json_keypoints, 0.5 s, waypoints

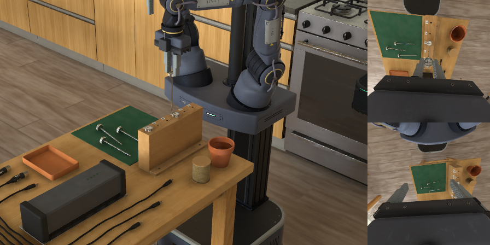R 302 -69 1220, 0 0 -100, 0 100 0, 110. L 457 125 1130, 0 0 -100, -2 100 0, 24. Camera 1716 1326 1928, -64 -59 -49, -68 73 2
{"right": {"points": [302.1, -68.6, 1340.5, 301.8, -133.6, 1220.5, 301.8, -3.6, 1220.4]}, "left": {"points": [457.1, 125.2, 1249.7, 456.5, 147.1, 1129.8, 457.4, 103.5, 1129.7]}}

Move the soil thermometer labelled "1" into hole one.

{"right": {"points": [301.3, -68.4, 1340.1, 301.0, -133.6, 1220.3, 301.0, -3.6, 1220.0]}, "left": {"points": [360.0, 123.5, 1244.9, 359.8, 133.9, 1124.9, 360.1, 113.7, 1124.9]}}
